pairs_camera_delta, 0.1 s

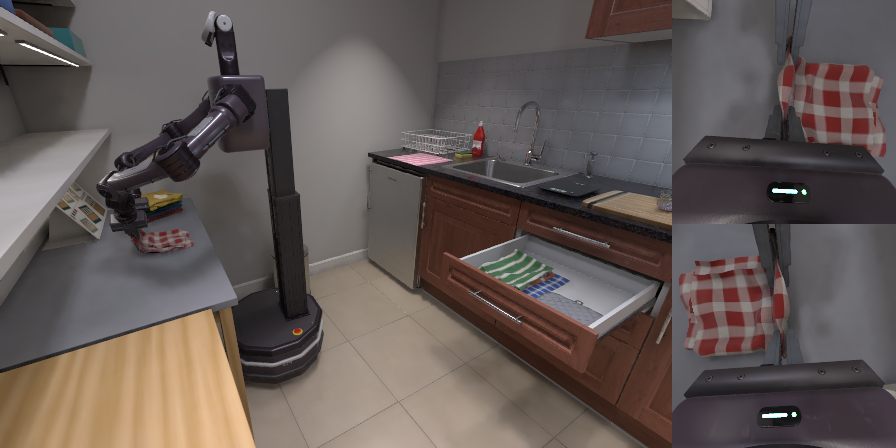R -813 17 1316, 22 97 -11, -90 16 -40, 6. L -774 46 1243, -24 59 77, 90 -16 40, 7. Base. Camera 1356, -2 -92 -39

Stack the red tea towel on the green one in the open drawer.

R: position x=+11 y=-20 z=-3 rotation rx=-0.4 ry=-0.9 rz=+1.4 grip=-1 | L: position x=+11 y=-19 z=-5 rotation rx=-1.1 ry=-0.4 rz=+1.1 grip=+1 | base forward=+0 left=+0 turn_left=+0.0
